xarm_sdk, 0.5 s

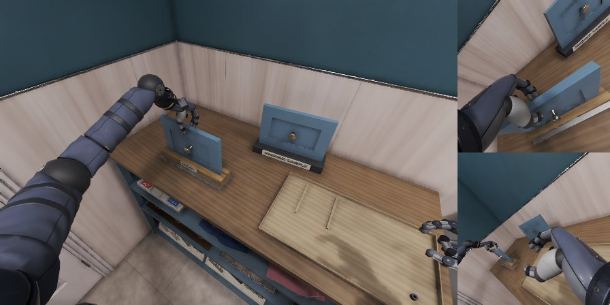R 410 -322 260, 13 97 -19, 99 -11 12, 36, tips 15 21 124, 23 72 126, 6 72 125, -10 40 66, -22 39 60. L 684 341 215, 0 2 -100, -95 31 1, 32, tips 15 -23 125, 24 -70 126, 7 -70 126, -10 -42 59, -22 -40 54. Base. Head 16 43. Camera 130 23 667, 70 20 -68, 28 -96 0
right.set_servo_cartesian([409.8, -321.9, 260.3, 147.6, -76.7, 115.3])
right.set_gripper_position(317)
right.move_thumb(15.1, 21.4, 124.3)
right.move_index(23.4, 72.2, 125.6)
right.move_middle(6.3, 72.2, 124.9)
right.move_ring(-9.8, 40.3, 66.2)
right.move_little(-21.5, 38.8, 59.6)
left.set_servo_cartesian([683.8, 341.4, 214.6, 179.4, 1.0, -107.8])
left.set_gripper_position(281)
left.move_thumb(15.4, -23.1, 124.7)
left.move_index(23.9, -69.7, 125.5)
left.move_middle(6.8, -69.8, 125.7)
left.move_ring(-9.9, -41.5, 59.4)
left.move_little(-22.0, -40.3, 53.9)
base.move(0.0, 0.0, 0.0)
head.move(16.1, 43.1)

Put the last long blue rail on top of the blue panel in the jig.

right.set_gripper_position(315)
right.move_thumb(15.2, 21.3, 124.3)
right.move_index(23.2, 71.9, 125.6)
right.move_middle(6.2, 72.2, 124.9)
right.move_ring(-9.8, 40.5, 66.2)
right.move_little(-21.5, 38.6, 58.8)
left.set_servo_cartesian([680.0, 342.9, 243.8, 179.4, 1.0, -107.8])
left.set_gripper_position(358)
left.move_thumb(15.3, -17.4, 124.7)
left.move_index(23.9, -76.6, 125.5)
left.move_middle(6.8, -76.0, 125.8)
left.move_ring(-9.9, -40.6, 64.9)
left.move_little(-21.4, -39.3, 59.0)
